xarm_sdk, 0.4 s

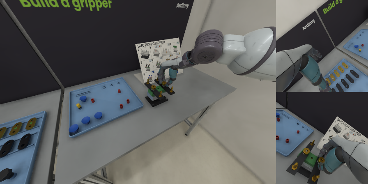R 620 -287 127, 4 2 -100, 97 25 4, 18, tips 21 40 153, 34 78 154, 9 77 154. L 505 547 357, 0 0 -100, -100 0 0, 119, tips 21 14 152, 30 -130 154, 6 -130 154. Base. Head -15 42. Camera 238 -22 441, 72 -19 -67, -26 -97 0
right.set_servo_cartesian([620.4, -286.8, 126.9, 177.6, -0.6, 104.5])
right.set_gripper_position(127)
right.move_thumb(20.9, 39.7, 152.5)
right.move_index(34.4, 78.2, 154.4)
right.move_middle(9.0, 77.5, 154.1)
left.set_servo_cartesian([505.4, 547.2, 357.1, -179.9, 0.0, -90.0])
left.set_gripper_position(850)
left.move_thumb(21.4, 13.5, 151.9)
left.move_index(29.9, -129.6, 153.6)
left.move_middle(5.7, -130.1, 154.5)
base.move(0.0, 0.0, 0.0)
head.move(-14.9, 41.7)

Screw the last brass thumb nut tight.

right.set_servo_cartesian([621.3, -284.9, 126.6, 177.4, -0.2, 64.2])
right.set_gripper_position(20)
right.move_thumb(23.1, 52.6, 148.3)
right.move_index(32.8, 69.8, 152.1)
right.move_middle(8.1, 70.1, 150.8)
left.set_servo_cartesian([505.5, 547.2, 356.9, -180.0, 0.0, -90.0])
base.move(0.0, 0.1, 0.0)
head.move(-14.8, 41.7)
